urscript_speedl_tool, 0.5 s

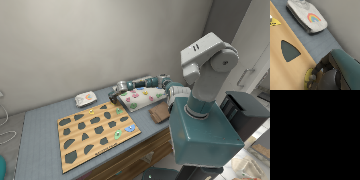R -172 706 769, 2 100 1, -80 1 60, 8, tips 15 31 125, 15 61 125, 7 45 64, -10 43 57, -22 41 52. Base. Camera 735, 1 60 80, 100 -2 0

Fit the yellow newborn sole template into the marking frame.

speedl(in_tool([-0.001, -0.001, -0.033, 0.00, 0.00, 0.02]), a=5)
rq_move(204)
set_thumb([0.000, -0.011, 0.000])
set_index([0.000, 0.016, -0.001])
set_middle([-0.002, 0.002, 0.008])
set_ring([0.000, 0.001, 0.008])
set_little([0.001, -0.004, 0.006])
set_base([0.000, 0.000, 0.000])
